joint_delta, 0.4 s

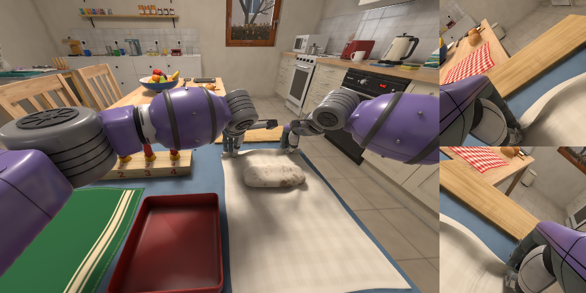R joints 128 57 -87 95 -116 63 -136, 655 -263 13, 1 -1 -100, 100 2 1, 0, tips 17 44 120, 21 58 123, 4 59 123, -13 59 121. L joints 131 7 -91 77 55 -78 75, 654 -76 16, 2 0 -100, -100 -1 -2, 0, tips 13 -37 125, 17 -50 125, 5 -49 125, -12 -47 122. Torso joints 198. Base. Camera 235 -4 333, 82 -4 -57, -5 -100 0

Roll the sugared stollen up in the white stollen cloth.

R500500500499500500500508t499492504i500500501m500500501r500496500 L499500499499499501501500t504474489i502515494m500507496r500500500 B500500500
